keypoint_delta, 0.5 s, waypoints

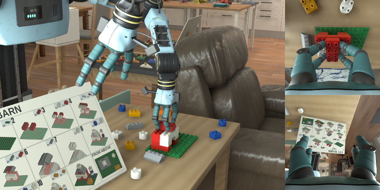R -82 245 898, -35 92 17, -43 0 -90, 112, tips 19 -66 131, 19 66 131, -19 66 131, -19 -66 131. L 84 542 1367, 0 100 -1, 44 1 90, 24, tips 18 20 130, 19 -20 130, -19 -20 130, -19 20 130. Base. Camera 626, 0 30 95, 100 -1 0

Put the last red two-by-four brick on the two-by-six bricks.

R499500500m500500500r500500500 L499508500494500487508501514t500472486i500543472m500543471r500458472 B500500500
